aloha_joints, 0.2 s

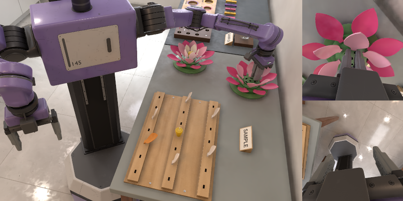R joints 152 48 41 119 -28 -92 77, 421 -212 234, 0 0 -100, 0 -100 0, 94. L joints 124 127 68 95 -69 -119 97, 227 683 54, 0 0 -100, 100 -7 0, 11. Torso joints 696. Base. Camera 958 -93 840, -66 25 -70, 35 94 1
[2.157, 2.216, 1.181, 1.656, -1.199, -2.081, 1.694, 0.12, 2.649, 0.836, 0.718, 2.072, -0.487, -1.612, 1.346, 1.00, 0.696, 0.000, 0.000, 0.000]

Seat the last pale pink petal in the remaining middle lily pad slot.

[2.159, 2.217, 1.176, 1.654, -1.205, -2.076, 1.690, 0.08, 2.649, 0.835, 0.718, 2.072, -0.487, -1.612, 1.346, 1.00, 0.696, 0.000, 0.000, 0.000]
